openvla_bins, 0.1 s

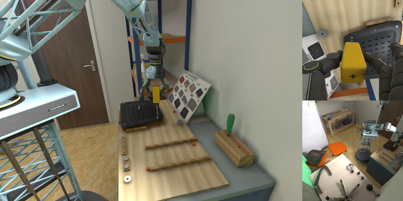R 31 -41 923, 3 90 43, -100 0 6, 35, tips 0 -31 175, 30 95 176, 0 27 177, -30 95 176. Base. Camera 588, -5 -90 -43

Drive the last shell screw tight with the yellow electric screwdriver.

128 129 128 128 128 128 33 128 128 128 128 128 128 128 128 128 128 128 128 128 128 128
